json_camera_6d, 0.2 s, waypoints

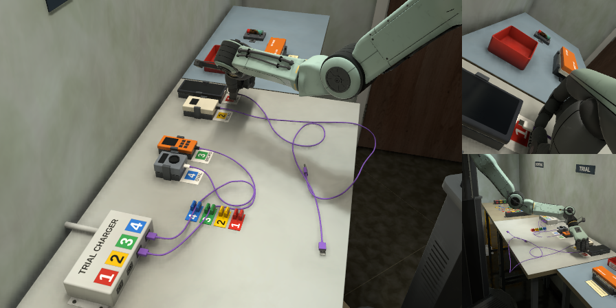R 17 -187 1444, -3 68 73, 36 -68 64, 0, tips 22 47 129, 25 63 131, 8 54 77, -13 51 69. Base. Camera 1620, 1 -78 -62
{"arm": {"position": [0.017, -0.187, 1.444], "rotation": [-0.934, -0.279, 0.222, 0.355, -0.680, 0.641], "gripper": 0.000, "thumb": [0.022, 0.047, 0.129], "index": [0.025, 0.063, 0.131], "middle": [0.008, 0.054, 0.077], "ring": [-0.013, 0.051, 0.069]}, "base": [0.000, 0.000, 0.000]}

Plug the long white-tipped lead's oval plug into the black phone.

{"arm": {"position": [0.014, -0.188, 1.445], "rotation": [-0.934, -0.281, 0.219, 0.355, -0.686, 0.635], "gripper": 0.000, "thumb": [0.022, 0.051, 0.127], "index": [0.026, 0.058, 0.128], "middle": [0.008, 0.054, 0.078], "ring": [-0.013, 0.051, 0.068]}, "base": [0.000, 0.000, 0.001]}
